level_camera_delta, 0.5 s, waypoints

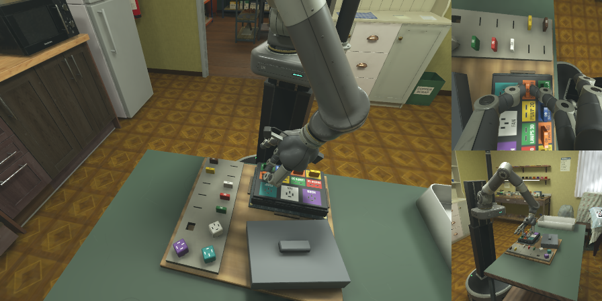R 120 495 441, -41 89 19, 26 -9 96, 2, tips 0 -13 175, 30 99 175, 0 13 177, -30 97 176. Base. Camera 580, -1 68 74, 100 1 0

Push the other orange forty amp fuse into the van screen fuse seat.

R500499500500500499498t500520490i500500500m500468483r500500500 B500500500
